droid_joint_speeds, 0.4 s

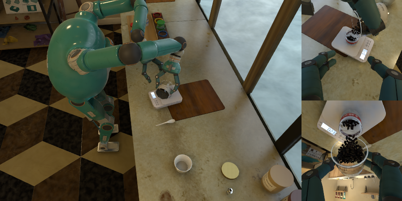R joints 132 62 -121 89 -69 105 -112, 449 -349 124, -31 -51 -81, 87 -50 -2, 62, tips 0 -43 145, 12 37 146, -12 36 146. L joints 120 21 -79 97 -107 59 -31, 412 -236 109, 38 -50 -78, -80 -60 0, 78, tips 0 48 146, 12 -47 146, -12 -46 146. Torso joints 464. Base. Camera 283 -1107 983, 7 62 -78, 99 -10 1

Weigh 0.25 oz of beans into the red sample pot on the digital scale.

[-0.02, -0.22, -0.10, -0.14, 0.01, 0.16, -0.03, 0.62, 0.000, 0.000, 0.000, 0.000, 0.000, 0.000, 0.000, 0.000, 0.000, 0.01, -0.02, 0.00, -0.01, 0.00, 0.01, 0.01, 0.38, 0.000, 0.000, 0.000, 0.000, 0.000, 0.000, 0.000, 0.000, 0.000, 0.000, 0.000, 0.000, 0.000]
